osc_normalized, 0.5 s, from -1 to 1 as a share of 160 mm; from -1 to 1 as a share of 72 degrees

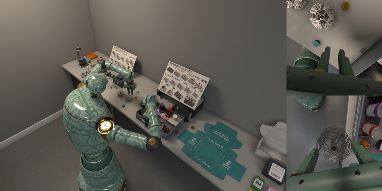R 400 -249 1032, 0 0 -100, 87 49 0, 76. L 478 197 953, 0 0 -100, 67 -75 0, 20. Base. Camera -70 -935 2008, 39 65 -65, 86 -52 0

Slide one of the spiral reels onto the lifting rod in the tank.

[0.000, 0.000, 0.000, 0.000, 0.000, 0.000, -0.28, -0.107, 0.722, -0.252, 0.000, 0.001, 0.043, 0.64, 0.000, 0.000, 0.000]
